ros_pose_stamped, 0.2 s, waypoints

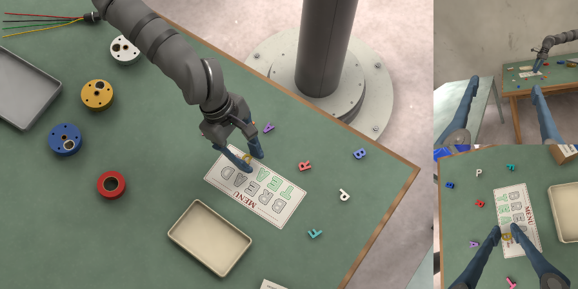R 478 -414 860, 37 25 -89, 55 -83 0, 23. L 415 105 1029, 56 -83 -7, -80 -51 -32, 124. Camera 1026 -619 2265, -39 10 -91, 33 94 -4
right_pose: {position: {x: 0.4776, y: -0.4145, z: 0.8602}, orientation: {x: -0.932, y: -0.281, z: -0.220, w: 0.068}}
right_gripper: {position: 0.0232}
left_pose: {position: {x: 0.4152, y: 0.1052, z: 1.0291}, orientation: {x: 0.583, y: -0.442, z: 0.646, w: 0.219}}
left_gripper: {position: 0.1240}

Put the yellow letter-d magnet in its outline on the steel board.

right_pose: {position: {x: 0.4819, y: -0.4527, z: 0.8522}, orientation: {x: -0.930, y: -0.288, z: -0.219, w: 0.070}}
right_gripper: {position: 0.0136}
left_pose: {position: {x: 0.4154, y: 0.1051, z: 1.0290}, orientation: {x: 0.583, y: -0.442, z: 0.646, w: 0.219}}
